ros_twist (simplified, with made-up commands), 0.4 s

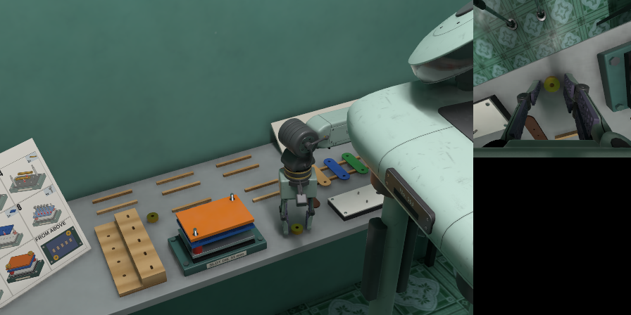R 481 155 811, 0 0 -100, 26 97 0, 43. Base. Camera -557 571 1774, 80 -21 -57, -29 -96 -5

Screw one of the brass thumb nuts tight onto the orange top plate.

twist: {linear: {x: 0.000, y: -0.002, z: -0.023}, angular: {x: 0.00, y: 0.00, z: 0.00}}
gripper: {position: 0.043}
cmd_vel: {linear: {x: 0.000, y: 0.000}, angular: {z: 0.000}}
